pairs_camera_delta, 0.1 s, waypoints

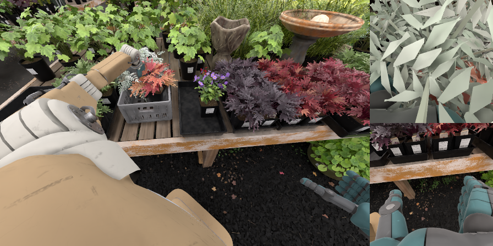R 589 248 502, -7 -37 93, 99 5 10, 156, tips 0 -96 181, 43 93 184, 14 93 184, -14 93 184, -43 93 184. L -310 -315 895, -12 15 98, 98 -17 14, 113, tips 0 71 180, 43 -68 184, 14 -68 184, -14 -68 184, -43 -68 184. Camera 1231, 0 -63 -78

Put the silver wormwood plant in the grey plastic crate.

R: position x=+0 y=+0 z=+0 rotation rx=+0.1 ry=+0.0 rz=+0.0 | L: position x=+1 y=+6 z=+8 rotation rx=-0.1 ry=+0.4 rz=-0.3 grip=-15 thumb thumb_x=+0 thumb_y=-18 thumb_z=+1 index index_x=+0 index_y=+8 index_z=+0 middle middle_x=+0 middle_y=+8 middle_z=+0 ring ring_x=+0 ring_y=+8 ring_z=+0 little little_x=+0 little_y=+7 little_z=+0
